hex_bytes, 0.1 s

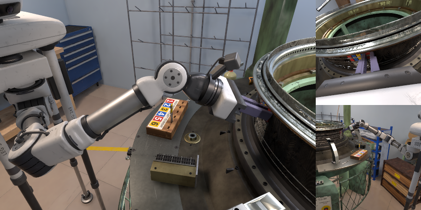R 224 270 382, 92 40 -7, -8 0 -100, 11. Base. Camera 1575, -2 53 84, 100 4 0

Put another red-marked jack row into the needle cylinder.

800800800800800800C73800800800
